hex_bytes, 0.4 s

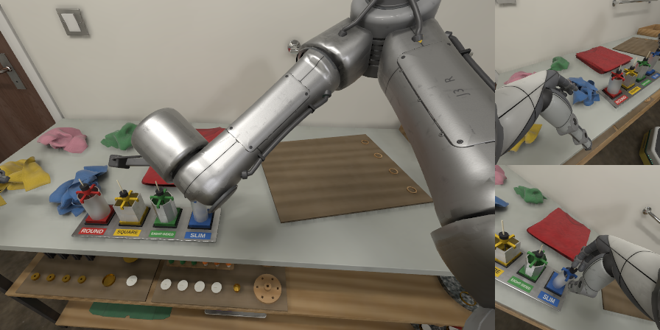R -124 376 369, -5 100 4, 4 -3 100, 29, tips 15 28 134, 26 73 136, 7 73 135, -11 43 71. L -622 390 354, 48 87 -15, -30 0 -96, 104, tips 9 10 133, 25 -112 135, 7 -113 135, -11 -113 131. Base. Head -15 40. Camera 536, 0 64 77, 100 0 0

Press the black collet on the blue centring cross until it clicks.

7298846D280080080076D7DE7508018018C08018008AB802800800800800800800800800800000800800800800800800800800800800800800800800800800800
